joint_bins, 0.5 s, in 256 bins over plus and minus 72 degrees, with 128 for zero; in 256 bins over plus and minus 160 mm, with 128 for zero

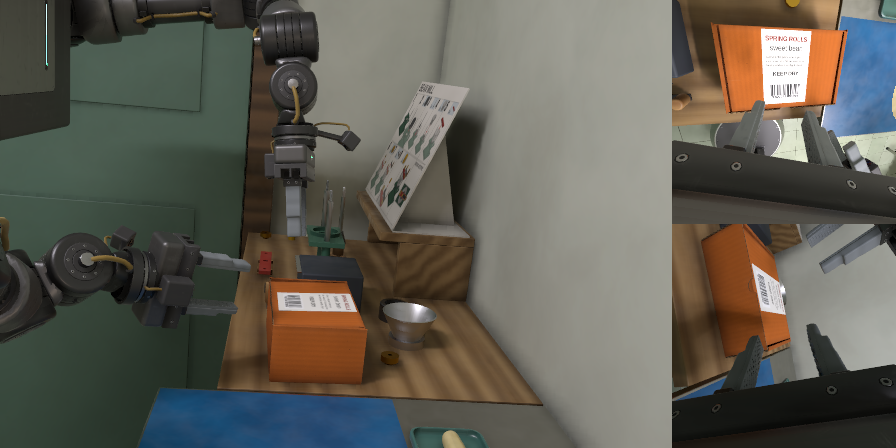R joints 51 42 -122 125 63 -29 -52, 468 -119 961, 80 56 -20, 22 4 97, 50. L joints 102 9 -111 96 -57 4 -7, 540 11 1017, 12 -23 -97, -9 -97 22, 43. Torso joints 814. Base. Camera 589 -963 1259, 1 97 -23, 100 1 9

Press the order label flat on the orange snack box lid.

128 128 128 128 128 128 129 117 136 146 131 146 123 132 129 116 128 128 128 128
